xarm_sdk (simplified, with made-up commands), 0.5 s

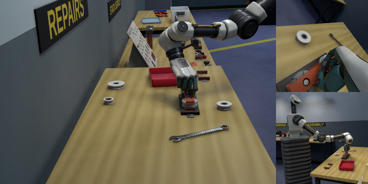R 530 -344 46, 0 0 -100, 28 96 0, 6, tips 18 32 106, 18 60 108, 7 45 63, -10 42 56, -22 42 51. Base. Camera 1541 541 534, -62 -71 -33, -75 66 -4
arm.set_servo_cartesian([529.6, -343.6, 45.9, 180.0, -0.2, 163.5])
arm.set_gripper_position(52)
arm.move_thumb(17.8, 31.7, 106.3)
arm.move_index(18.0, 60.4, 108.0)
arm.move_middle(6.6, 44.8, 62.7)
arm.move_ring(-10.1, 41.7, 56.1)
arm.move_little(-21.7, 41.6, 50.7)
base.move(0.0, 0.0, 0.0)

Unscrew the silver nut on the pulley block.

arm.set_servo_cartesian([528.3, -345.6, 47.5, 180.2, -0.2, 122.1])
arm.set_gripper_position(113)
arm.move_thumb(16.9, 26.6, 105.9)
arm.move_index(17.0, 67.4, 108.0)
arm.move_middle(6.6, 43.0, 72.5)
arm.move_ring(-10.1, 40.0, 63.3)
arm.move_little(-20.9, 39.0, 55.8)
base.move(0.1, 0.0, 0.0)
